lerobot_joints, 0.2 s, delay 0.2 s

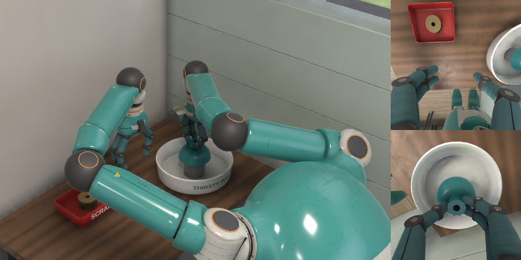R joints 159 -25 128 95 73 89 161, 521 -115 124, -1 -1 -100, 97 -25 0, 23, tips 0 -20 145, 12 20 146, -12 19 146. L joints 130 62 -72 95 -70 102 -25, 506 131 195, 0 0 -100, 0 -100 0, 66, tips 0 42 146, 12 -41 147, -12 -41 147. Torso joints 366. Camera -625 1011 1228, 60 -58 -55, -69 -72 2
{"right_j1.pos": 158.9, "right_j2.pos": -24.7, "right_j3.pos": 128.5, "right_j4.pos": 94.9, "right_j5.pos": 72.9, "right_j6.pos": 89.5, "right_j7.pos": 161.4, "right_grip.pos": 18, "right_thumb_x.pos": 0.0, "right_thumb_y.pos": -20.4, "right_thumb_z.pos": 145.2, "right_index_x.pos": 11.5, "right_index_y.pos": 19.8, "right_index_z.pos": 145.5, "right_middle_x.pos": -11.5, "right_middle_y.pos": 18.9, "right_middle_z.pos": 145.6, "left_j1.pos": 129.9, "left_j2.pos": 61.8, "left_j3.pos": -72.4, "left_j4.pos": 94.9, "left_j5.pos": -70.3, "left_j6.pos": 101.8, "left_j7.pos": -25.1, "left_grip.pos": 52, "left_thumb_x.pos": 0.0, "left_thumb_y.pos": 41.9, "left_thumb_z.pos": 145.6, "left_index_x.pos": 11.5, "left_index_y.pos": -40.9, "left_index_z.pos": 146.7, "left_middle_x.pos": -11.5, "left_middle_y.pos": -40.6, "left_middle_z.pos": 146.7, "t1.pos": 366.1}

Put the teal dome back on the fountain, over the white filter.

{"right_j1.pos": 160.3, "right_j2.pos": -23.7, "right_j3.pos": 130.6, "right_j4.pos": 94.8, "right_j5.pos": 71.6, "right_j6.pos": 88.1, "right_j7.pos": 157.5, "right_grip.pos": 22, "right_thumb_x.pos": 0.0, "right_thumb_y.pos": -23.5, "right_thumb_z.pos": 145.4, "right_index_x.pos": 11.5, "right_index_y.pos": 22.8, "right_index_z.pos": 145.7, "right_middle_x.pos": -11.5, "right_middle_y.pos": 21.9, "right_middle_z.pos": 145.6, "left_j1.pos": 130.0, "left_j2.pos": 61.8, "left_j3.pos": -72.4, "left_j4.pos": 94.8, "left_j5.pos": -70.2, "left_j6.pos": 101.9, "left_j7.pos": -25.1, "left_grip.pos": 52, "left_thumb_x.pos": 0.0, "left_thumb_y.pos": 42.2, "left_thumb_z.pos": 145.6, "left_index_x.pos": 11.5, "left_index_y.pos": -40.4, "left_index_z.pos": 146.7, "left_middle_x.pos": -11.5, "left_middle_y.pos": -40.9, "left_middle_z.pos": 146.8, "t1.pos": 365.7}
